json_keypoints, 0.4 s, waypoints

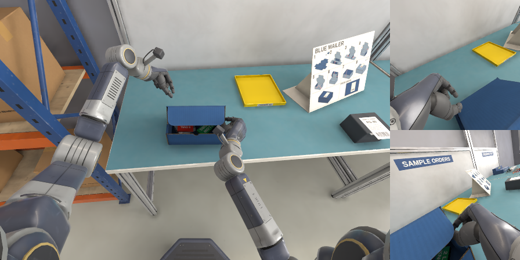R 565 -117 1016, 82 34 -46, 48 -84 24, 0, tips 18 40 124, 17 52 125, 7 45 63, -10 43 56, -22 42 51. L 665 98 1075, -18 -43 -88, -98 16 12, 5, tips 15 -32 124, 15 -61 126, 6 -43 74, -10 -40 66, -22 -40 59. Base. Head 0 52. Camera 109 0 1536, 62 0 -79, 0 -100 0
{"right": {"points": [466.6, -157.7, 1071.8, 560.0, -108.7, 1013.6, 569.7, -125.5, 1018.4], "thumb": [18.3, 39.8, 124.1], "index": [16.6, 52.4, 125.5], "middle": [6.7, 44.5, 62.9], "ring": [-10.1, 43.3, 55.8], "little": [-21.8, 41.8, 51.2]}, "left": {"points": [687.2, 149.9, 1181.3, 653.0, 100.1, 1076.8, 677.8, 96.1, 1073.7], "thumb": [15.2, -32.0, 124.4], "index": [15.3, -61.4, 125.7], "middle": [6.2, -43.4, 74.2], "ring": [-9.9, -40.1, 66.1], "little": [-21.6, -39.5, 59.1]}, "base": [0.0, 0.0, 0.000], "head": [0.003, 0.903]}

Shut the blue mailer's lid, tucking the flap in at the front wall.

{"right": {"points": [468.6, -156.8, 1068.8, 560.5, -106.4, 1009.5, 570.5, -123.1, 1014.2], "thumb": [8.7, 72.0, 107.0], "index": [23.6, 16.0, 102.0], "middle": [6.7, 44.6, 62.9], "ring": [-10.2, 43.5, 55.6], "little": [-21.4, 41.7, 51.4]}, "left": {"points": [689.4, 135.1, 1177.2, 655.6, 85.3, 1072.6, 680.5, 81.3, 1069.5], "thumb": [15.7, -32.4, 124.7], "index": [15.1, -61.3, 125.7], "middle": [6.1, -43.5, 73.4], "ring": [-10.0, -40.0, 66.1], "little": [-21.7, -39.7, 59.1]}, "base": [0.4, -0.2, 0.000]}
